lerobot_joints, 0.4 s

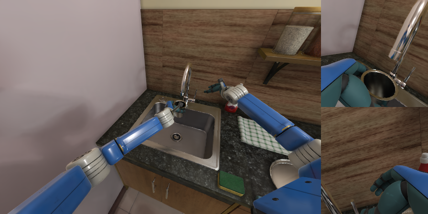R joints 35 60 -25 81 35 -36 101, 763 -416 1020, 69 49 -54, 60 -80 3, 42, tips 15 18 125, 21 75 126, 4 75 126. L joints 56 5 -53 68 0 -43 124, 692 -217 952, 32 -81 -50, -93 -36 0, 53, tips 14 -12 124, 21 -80 125, 5 -82 125. Torso joints 618. Base. Head -9 38. Camera 139 -16 1420, 77 -12 -62, -15 -99 0
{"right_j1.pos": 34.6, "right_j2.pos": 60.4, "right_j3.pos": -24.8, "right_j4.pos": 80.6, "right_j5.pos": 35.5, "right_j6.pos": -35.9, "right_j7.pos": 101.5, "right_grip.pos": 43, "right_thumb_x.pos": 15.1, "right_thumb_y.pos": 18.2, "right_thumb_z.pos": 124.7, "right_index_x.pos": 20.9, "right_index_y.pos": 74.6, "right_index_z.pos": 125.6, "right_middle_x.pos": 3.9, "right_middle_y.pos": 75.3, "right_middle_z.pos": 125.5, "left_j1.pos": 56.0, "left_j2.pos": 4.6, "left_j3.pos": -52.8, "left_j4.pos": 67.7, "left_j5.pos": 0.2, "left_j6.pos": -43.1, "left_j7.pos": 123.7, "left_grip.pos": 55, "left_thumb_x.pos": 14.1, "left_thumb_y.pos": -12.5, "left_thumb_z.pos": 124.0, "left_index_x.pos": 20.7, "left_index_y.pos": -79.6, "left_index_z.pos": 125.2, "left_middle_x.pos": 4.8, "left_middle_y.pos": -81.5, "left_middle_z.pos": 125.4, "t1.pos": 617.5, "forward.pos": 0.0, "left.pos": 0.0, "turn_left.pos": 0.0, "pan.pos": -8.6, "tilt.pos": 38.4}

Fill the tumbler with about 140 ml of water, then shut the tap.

{"right_j1.pos": 38.8, "right_j2.pos": 52.7, "right_j3.pos": -26.1, "right_j4.pos": 71.6, "right_j5.pos": 31.4, "right_j6.pos": -34.5, "right_j7.pos": 101.9, "right_grip.pos": 44, "right_thumb_x.pos": 15.2, "right_thumb_y.pos": 17.6, "right_thumb_z.pos": 124.3, "right_index_x.pos": 20.9, "right_index_y.pos": 74.8, "right_index_z.pos": 125.7, "right_middle_x.pos": 3.9, "right_middle_y.pos": 74.7, "right_middle_z.pos": 125.2, "left_j1.pos": 58.5, "left_j2.pos": 2.1, "left_j3.pos": -52.1, "left_j4.pos": 61.2, "left_j5.pos": 0.7, "left_j6.pos": -40.1, "left_j7.pos": 123.3, "left_grip.pos": 40, "left_thumb_x.pos": 16.0, "left_thumb_y.pos": -27.5, "left_thumb_z.pos": 123.0, "left_index_x.pos": 20.9, "left_index_y.pos": -70.5, "left_index_z.pos": 124.4, "left_middle_x.pos": 4.2, "left_middle_y.pos": -75.2, "left_middle_z.pos": 124.5, "t1.pos": 617.6, "forward.pos": -0.1, "left.pos": 0.0, "turn_left.pos": 0.0, "pan.pos": -8.7, "tilt.pos": 38.4}
